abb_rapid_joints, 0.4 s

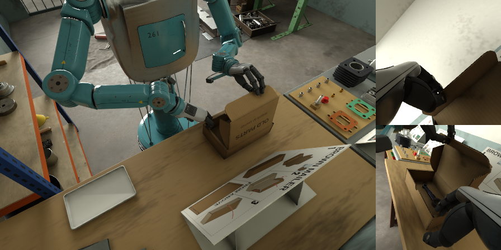R joints 69 37 -83 104 60 -42 34, 467 -23 82, -16 27 -95, 76 65 5, 50, tips 15 14 124, 21 80 126, 4 79 125. L joints 19 26 -41 119 -67 -50 79, 548 148 221, 92 4 -38, -38 -1 -92, 0, tips 15 -41 122, 20 -53 125, 3 -53 126. Torso joints 293. Base. Camera 894 -293 722, -54 28 -80, 48 87 -3
T_ROB_R: MoveAbsJ [68.9,36.6,-82.6,103.9,60.1,-42.5,34.3], vmax, fine, tool0;
T_ROB_R: g_MoveTo 50.4;
T_ROB_R: Set_thumb [15.2,14.0,124.2];
T_ROB_R: Set_index [20.7,79.6,125.7];
T_ROB_R: Set_middle [4.1,79.2,125.2];
T_ROB_L: MoveAbsJ [18.7,25.7,-41.4,118.5,-66.7,-50.3,79.0], vmax, fine, tool0;
T_ROB_L: g_MoveTo 0.0;
T_ROB_L: Set_thumb [14.6,-40.9,122.5];
T_ROB_L: Set_index [19.6,-52.7,125.0];
T_ROB_L: Set_middle [2.5,-53.0,125.6];
Set_torso [293.4];
Set_base [0.0,0.0,0.0];

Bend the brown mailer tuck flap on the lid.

T_ROB_R: MoveAbsJ [68.9,36.4,-82.9,103.3,60.6,-42.6,33.9], vmax, fine, tool0;
T_ROB_R: g_MoveTo 51.1;
T_ROB_R: Set_thumb [15.3,13.7,124.0];
T_ROB_R: Set_index [20.7,80.0,125.1];
T_ROB_R: Set_middle [3.7,81.4,126.6];
T_ROB_L: MoveAbsJ [18.5,25.4,-41.5,117.2,-67.5,-50.1,80.3], vmax, fine, tool0;
T_ROB_L: Set_thumb [18.3,-63.0,112.1];
T_ROB_L: Set_index [19.6,-34.9,116.6];
T_ROB_L: Set_middle [4.7,-42.2,120.0];
Set_base [0.1,0.0,0.0];
